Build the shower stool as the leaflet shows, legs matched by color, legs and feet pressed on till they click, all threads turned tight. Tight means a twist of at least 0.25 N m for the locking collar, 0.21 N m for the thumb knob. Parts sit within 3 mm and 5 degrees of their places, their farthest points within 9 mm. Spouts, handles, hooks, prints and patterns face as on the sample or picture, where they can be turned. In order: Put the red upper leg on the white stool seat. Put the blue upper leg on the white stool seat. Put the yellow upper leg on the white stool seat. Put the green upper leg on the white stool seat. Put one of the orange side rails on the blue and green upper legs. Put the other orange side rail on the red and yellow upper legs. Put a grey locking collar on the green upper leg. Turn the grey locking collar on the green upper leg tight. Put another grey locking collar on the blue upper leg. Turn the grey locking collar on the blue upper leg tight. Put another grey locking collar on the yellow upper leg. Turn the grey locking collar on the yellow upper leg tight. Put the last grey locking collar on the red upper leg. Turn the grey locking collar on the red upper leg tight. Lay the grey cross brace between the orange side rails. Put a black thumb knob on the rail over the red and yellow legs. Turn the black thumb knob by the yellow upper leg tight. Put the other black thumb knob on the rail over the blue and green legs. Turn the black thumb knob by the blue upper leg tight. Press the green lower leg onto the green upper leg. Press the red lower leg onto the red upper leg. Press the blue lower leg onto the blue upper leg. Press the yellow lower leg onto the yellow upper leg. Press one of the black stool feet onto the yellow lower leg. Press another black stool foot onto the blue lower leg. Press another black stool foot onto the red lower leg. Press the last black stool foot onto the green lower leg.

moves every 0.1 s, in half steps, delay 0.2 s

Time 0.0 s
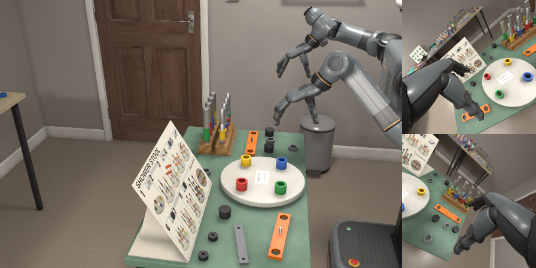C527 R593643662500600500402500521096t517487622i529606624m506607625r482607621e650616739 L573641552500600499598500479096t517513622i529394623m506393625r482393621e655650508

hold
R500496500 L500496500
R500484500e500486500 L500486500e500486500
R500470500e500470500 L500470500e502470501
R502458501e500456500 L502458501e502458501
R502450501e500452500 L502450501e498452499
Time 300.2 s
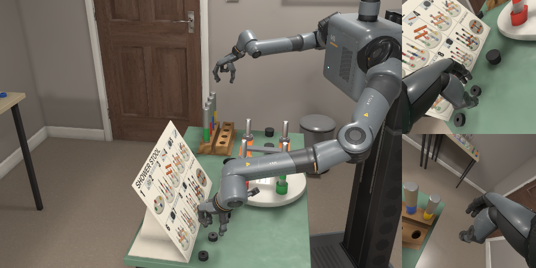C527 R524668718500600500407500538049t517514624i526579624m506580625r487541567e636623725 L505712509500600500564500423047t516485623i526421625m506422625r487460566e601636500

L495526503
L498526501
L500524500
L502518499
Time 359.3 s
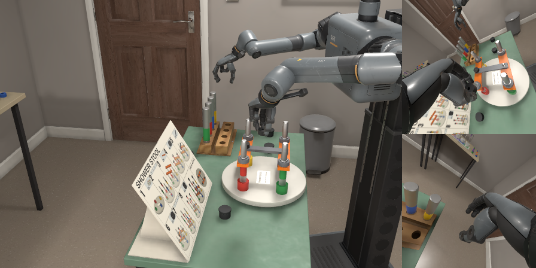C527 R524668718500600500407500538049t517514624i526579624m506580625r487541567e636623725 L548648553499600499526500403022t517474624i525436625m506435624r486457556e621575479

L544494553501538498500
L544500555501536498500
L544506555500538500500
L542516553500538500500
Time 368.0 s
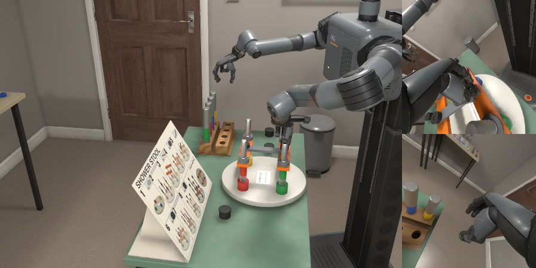C527 R524668718500600500407500538049t517514624i526579624m506580625r487541567e636623725 L572681583499600500467500406025t517474624i525433625m506433625r487460566e594592489

L496500501498600499500i498521493m500521491r500500497
L497500503498604499500t504463483i498520493r500500497
L497500503498604499500t504465484m500520491r500500497
L497502503498604499500t503467486i499518494m500518492r500500497
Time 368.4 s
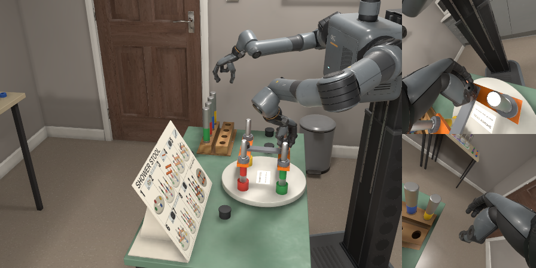C527 R524668718500600500407500538049t517514624i526579624m506580625r487541567e636623725 L571681582499600500417499444021t517471623i525435624m506434624r487460563e583597498

L497502503499604502500t502472490i499515495m500516494
L499500504499602502500t502475491i499514496m500514495r500499497
L499500504498604501500t501477492i499512496m500513495
L499502504498604499500t501478493
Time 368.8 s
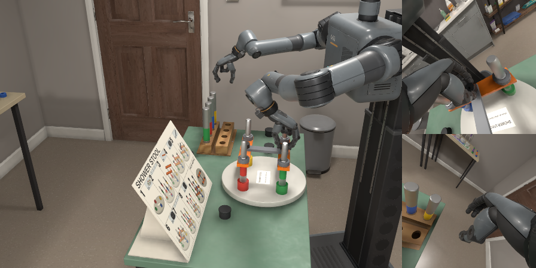C527 R524668718500600500407500538049t517514624i526579624m506580625r487541567e636623725 L571681582499600501402499518021t517472623i525435624m506434624r487460559e572600513

L501502502498604499500t501479493i499511496m500512495r500499499
L501500502499604502500m500513495
L501502502499604502500t502476492i499512496
L502500501499596502500t502474491i499514496m500515494r500499500
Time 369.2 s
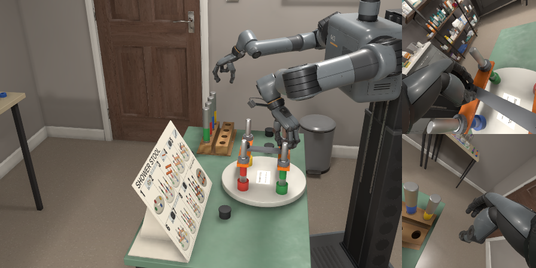C527 R524668718500600500407500538049t517514624i526579624m506580625r487541567e636623725 L571681583500600500442500581021t517472623i525435624m506434625r487458557e567599525

L504500501500584500500t502472490
L502502501500556500500
L502500499500524500500t502473490
L502500499
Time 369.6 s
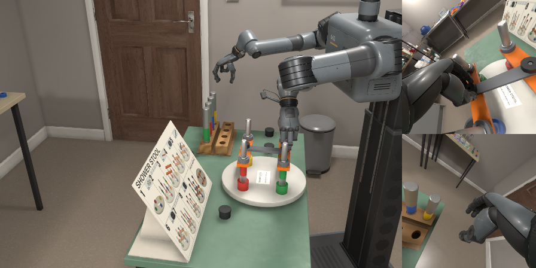C527 R524668718500600500407500538049t517514624i526579624m506580625r487541567e636623725 L571681584500600500509500600021t517472623i525435624m506434624r486457556e565595530

Lt502474491
L500500500t502477492i499512496m500513495
Lt501489497i500505498m500506498
L502498499t500501500i500499500m500500501e498488506
Li500499500m500499500e497478511
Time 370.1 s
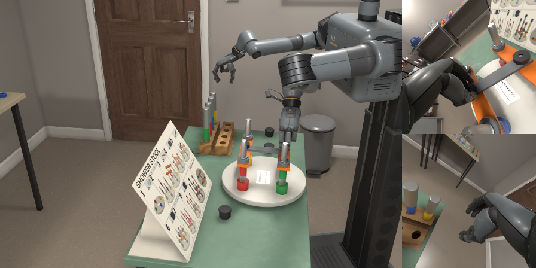C527 R524668718500600500407500538049t517514624i526579624m506580625r487541567e636623725 L571681584500600500519500598021t517472623i525435624m506434624r486457557e565594531

Lt500501500i500498500m500498500e497476511
L500498500500480500500t500501500i500498500m500498499e497470518
L501498498500450500500t500503500i500496500m500496500e498480514
L498498499499424502500t499508500i501492500m500493500r500502504
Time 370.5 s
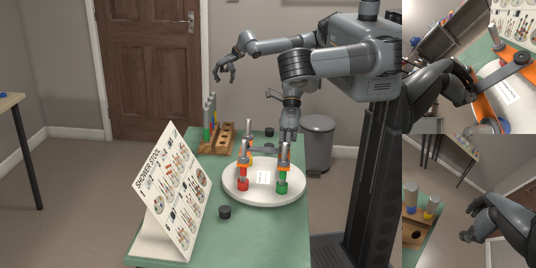C527 R524668718500600500407500538049t517514624i526579624m506580625r487541567e636623725 L571681584499600500519500598026t517475623i525433624m506432625r486457557e564590533

L498500499500410500500t500506500r500503506
L499500498502404501500t500504500r500502507
L499500498502402501500r500501506e510514459
L501500498500400500500r500500504
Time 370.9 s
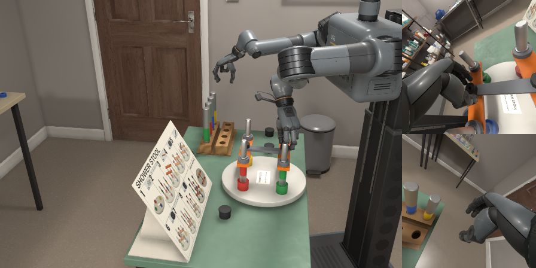C527 R524668718500600500407500538049t517514624i526579624m506580625r487541567e636623725 L571680583499600500469500595039t517481623i526426624m506426625r487459560e564590532

L500500500500400500500e521524444
L501500498502402499500
L501502496502402501500
L501502496502402501500e539504428
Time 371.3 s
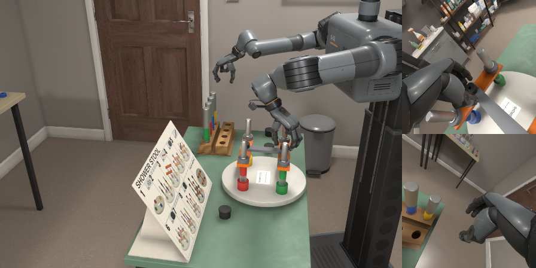C527 R524668718500600500407500538049t517514624i526579624m506580625r487541567e636622725 L571680583499600499412499548041t517482623i526424624m506424625r487460566e568594522

L502500499502402501500
L502498499500402500500e549488429
L502498499502402501500
L502500499502402501500e560482433
